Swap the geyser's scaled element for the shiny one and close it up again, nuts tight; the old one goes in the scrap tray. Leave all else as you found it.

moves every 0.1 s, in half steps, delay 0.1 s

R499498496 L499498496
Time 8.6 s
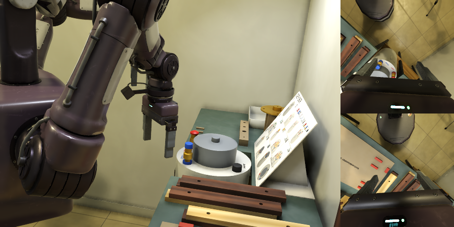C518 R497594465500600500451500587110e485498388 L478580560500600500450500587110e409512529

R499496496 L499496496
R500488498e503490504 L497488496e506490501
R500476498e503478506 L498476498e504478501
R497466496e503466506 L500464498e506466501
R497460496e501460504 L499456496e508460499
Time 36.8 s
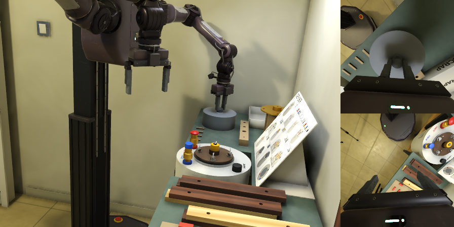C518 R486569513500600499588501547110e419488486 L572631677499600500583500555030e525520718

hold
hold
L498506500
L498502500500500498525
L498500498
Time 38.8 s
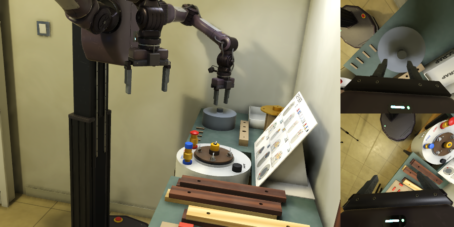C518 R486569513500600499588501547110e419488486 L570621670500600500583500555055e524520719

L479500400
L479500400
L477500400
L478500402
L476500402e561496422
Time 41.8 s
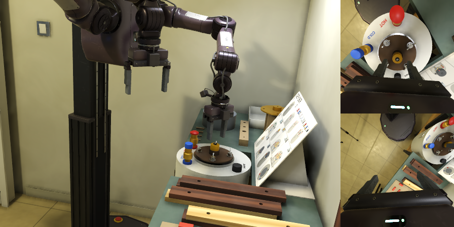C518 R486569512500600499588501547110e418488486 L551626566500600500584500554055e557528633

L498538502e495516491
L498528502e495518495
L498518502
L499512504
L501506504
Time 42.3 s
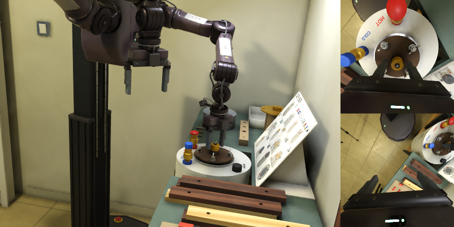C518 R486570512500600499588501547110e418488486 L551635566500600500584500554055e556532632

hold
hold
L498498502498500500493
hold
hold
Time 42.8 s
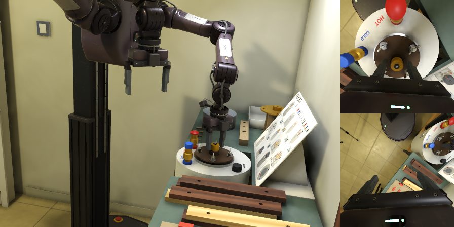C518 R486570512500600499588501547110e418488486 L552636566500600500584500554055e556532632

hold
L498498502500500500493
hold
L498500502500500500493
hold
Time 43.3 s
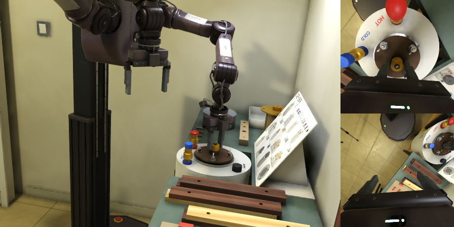C518 R486570512500600499588501547110e418488486 L551635566500600500584500554035e556532632

L498498502500500500493
hold
L500498502
hold
L499498504500500500493
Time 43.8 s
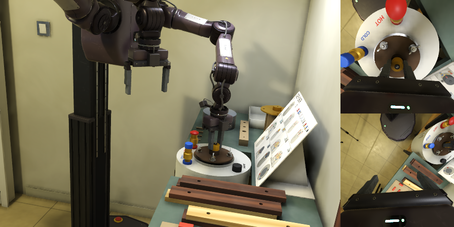C518 R486570512500600499588501547110e418488486 L552636566500600500584500554032e556532632

hold
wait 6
L501472504
L501444504
L498422502
L498408502e507450509
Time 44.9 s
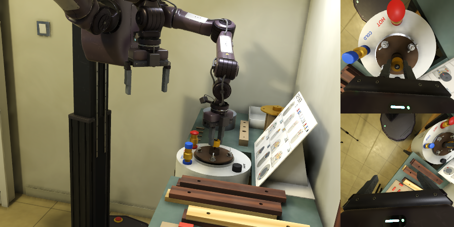C518 R486570512500600499588501547110e418488486 L552630566500600500584501554032e557530634

L498400502e506422501
L503404508e500406498
L518428528e501416520
L536454551e504444544
L549482570e506472558
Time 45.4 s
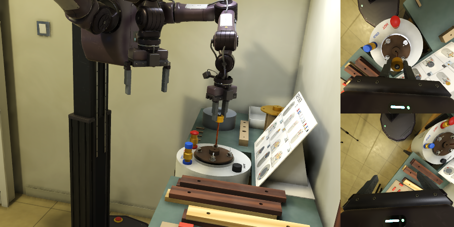C518 R486570512500600499588501547110e418488486 L553605568500600500584500554032e558509637

L556502579
L558510580
L558512579
L558512579
L558510577
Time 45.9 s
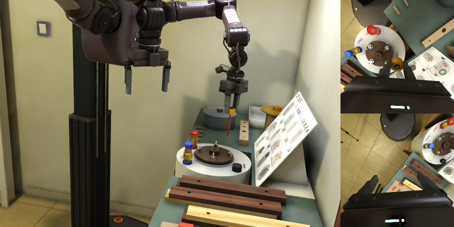C518 R486569513500600499588501547110e418488486 L568605589499600500584501554032e560506656

L558510579
L558510580
L558510580
L554510577
L543508562
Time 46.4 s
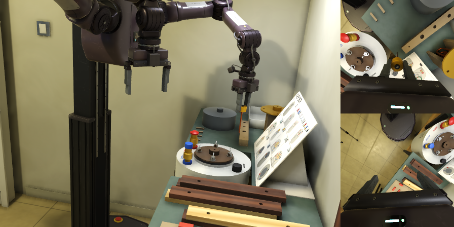C518 R486569513500600499588501547110e418488486 L585608610499600500584501554032e558508673

L533506546e496500515
L516502524e499496504
L503498508
hold
hold
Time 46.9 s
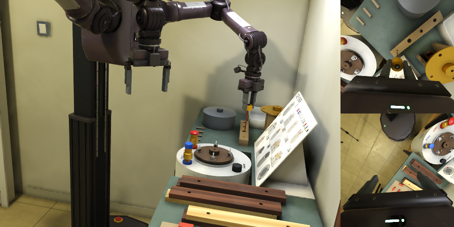C518 R486569513500600499588501547110e418488486 L592610621500600500584500554032e556508678

hold
hold
L498500498
hold
hold
hold
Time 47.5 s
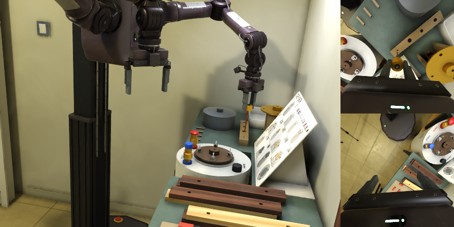C518 R486569513500600499588501547110e418488486 L592610621500600500584500554032e556509677

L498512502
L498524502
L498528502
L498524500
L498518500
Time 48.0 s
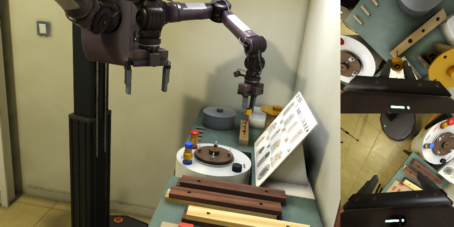C518 R486569513500600499588501547110e418488486 L592616621499600500584500554032e557511676

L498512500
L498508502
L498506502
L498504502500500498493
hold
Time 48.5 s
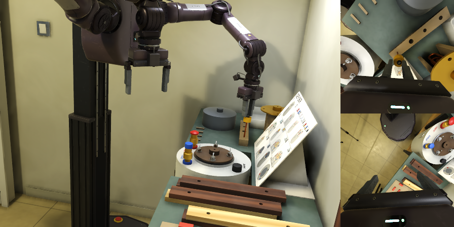C518 R486569513500600499588501547110e418488486 L592619621500600500584500554025e557513676

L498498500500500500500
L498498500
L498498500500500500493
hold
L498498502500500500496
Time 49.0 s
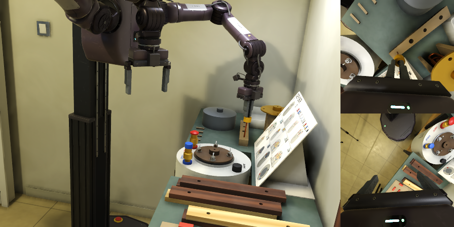C518 R486569513500600499588501547110e418488486 L592619621500600500584500554011e557513676

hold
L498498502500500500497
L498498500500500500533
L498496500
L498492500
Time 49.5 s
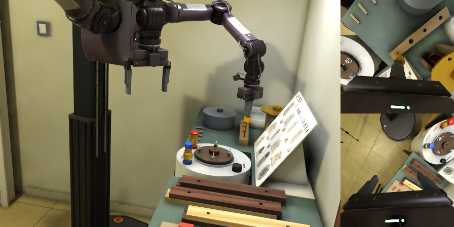C518 R486569513500600499588501547110e418488486 L592619621500600500584500554000e557513676

L498490502
L498490502
L498488500
L489488492500502500500
L465494469500510500500
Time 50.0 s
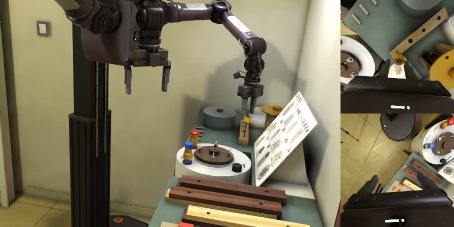C518 R486569513500600499588501547110e418488486 L592616620500600500584500554038e557512676

L444498448500516500500
L432500433500520500500
L427504426500524500500e511496448
L427512426500524500500
L427518426500524500500
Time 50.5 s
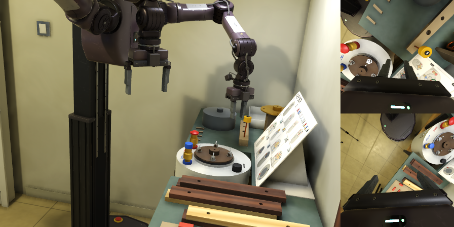C518 R486570513500600499588501547110e418488486 L576617604500600500592500538038e559511668

L427528428500524500500
L429536431500522500500
L432540433498522500500e499524421
L443546444498520500500
L467554468500512500500
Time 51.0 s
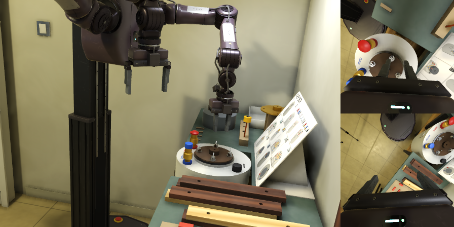C518 R486569512500600499588501547110e418488486 L557626583500600500599500517038e561517648

L486556490
L496542501
L501530504
L501520504
L498512502
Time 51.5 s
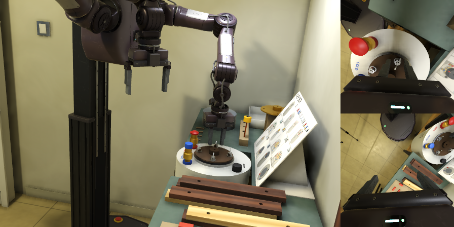C518 R486570513500600499588501547110e419487486 L555639580500600501599500514038e559525640

hold
hold
L500498502498500500462
hold
hold
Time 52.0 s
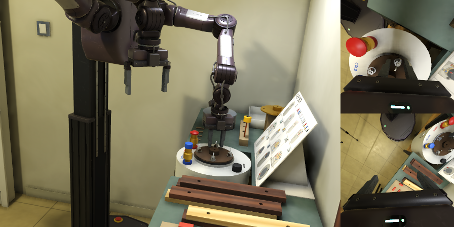C518 R486570512500600499588501547110e419487486 L555640580500600500599500514038e559526640

hold
hold
hold
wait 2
L496500503500456500500e500508500
L496500503500410500500
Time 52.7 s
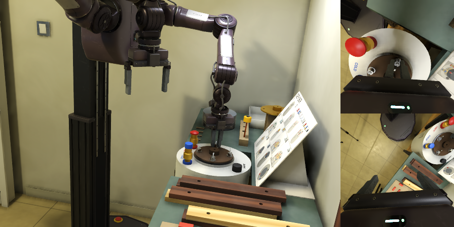C518 R486570512500600499588501547110e419487486 L555640580500600500599500514015e559526641

L496500503500392500500
L496500503500398502523
L496500503500436502500
L496500503500476500500
hold
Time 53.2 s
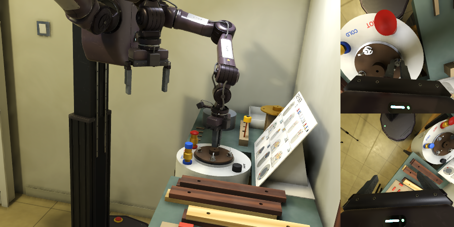C518 R486569513500600499588501547110e418488486 L555640580500600500560500580015e559533644

hold
hold
L500498502500508500500
L500498502500544500500e501484490
L498498502498580500500
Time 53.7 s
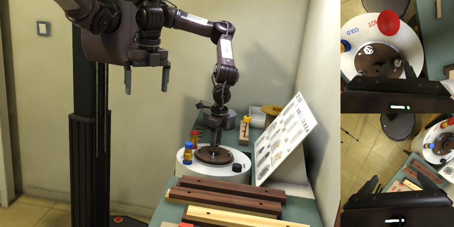C518 R486570512500600499588501547110e418488486 L554640580500600500560500580038e559533644

L498498502500598500500e502472484
L498500502500602500500e501470478
L500498502500602500500
L500498500500594500500
L506498483500558500500e495500480
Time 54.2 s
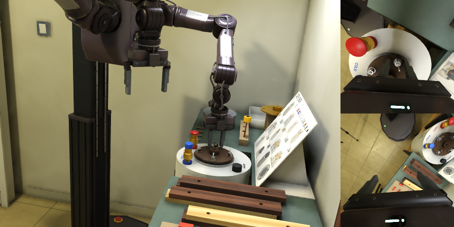C518 R486570512500600499588501547110e418488486 L555640580500600500600500504038e559525640

L513498466
L522500469
L529498480
L533498501
L533498521
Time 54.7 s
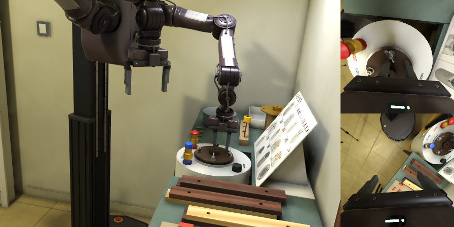C518 R486570512500600499588501547110e418488486 L559640573500600500598500479038e557526634

L528498538
L515498546
L499500549
L484500543
L469498525
